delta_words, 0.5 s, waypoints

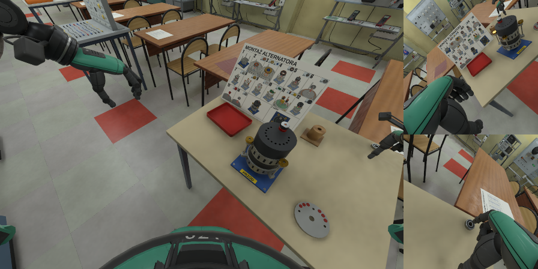R 728 509 331, 0 100 1, 82 0 57, 72, tips 15 -12 123, 15 105 124, 6 43 75, -10 40 66, -21 39 60. L -217 255 334, 0 100 -1, -83 0 -56, 52, tips 15 -14 124, 21 -80 125, 4 -80 125, -12 -81 122, -27 -82 109. Base. Head 0 48. Camera 1366, 0 78 63, 100 0 0

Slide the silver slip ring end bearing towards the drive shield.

R down 20 tipaway 0 open 1t500500500i500500500m500500500r499500500l501500500 L right 0t499500500i500500500m500501499r500500500l500500500 B500500500
